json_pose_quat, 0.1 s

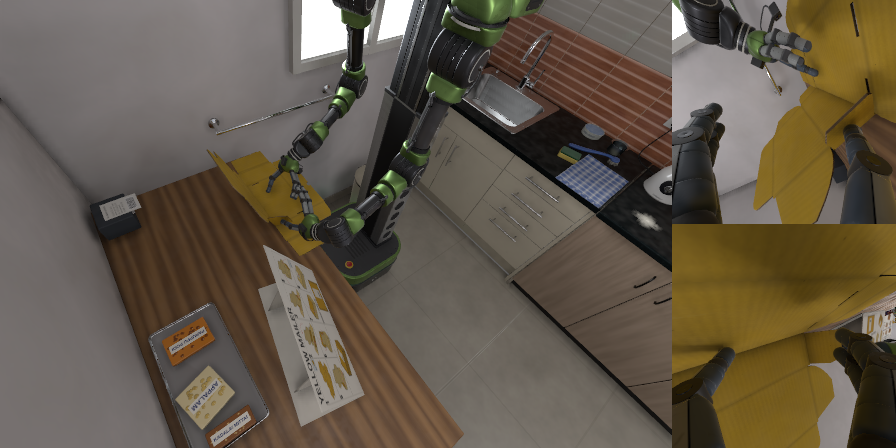R 458 -62 877, 64 54 -55, -44 84 32, 110, tips 0 -64 145, 12 63 147, -12 63 147. L 489 77 959, 2 -100 -9, 52 9 -85, 126, tips 0 76 145, 12 -74 147, -12 -74 147. Base. Camera 831 674 1834, -40 -42 -81, -81 57 11
{"right": {"position": [0.458, -0.062, 0.877], "rotation": [0.406, -0.138, 0.869, 0.247], "gripper": 0.110, "thumb": [0.000, -0.064, 0.145], "index": [0.012, 0.063, 0.147], "middle": [-0.012, 0.063, 0.147]}, "left": {"position": [0.489, 0.077, 0.959], "rotation": [0.190, 0.195, 0.712, -0.647], "gripper": 0.126, "thumb": [0.000, 0.076, 0.145], "index": [0.012, -0.074, 0.147], "middle": [-0.012, -0.074, 0.147]}, "base": [0.000, 0.000, 0.000]}

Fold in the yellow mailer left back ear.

{"right": {"position": [0.457, -0.063, 0.868], "rotation": [0.394, -0.130, 0.872, 0.259], "gripper": 0.124, "thumb": [0.000, -0.078, 0.141]}, "left": {"position": [0.485, 0.032, 0.959], "rotation": [0.184, 0.189, 0.702, -0.662], "thumb": [0.000, 0.075, 0.146]}}
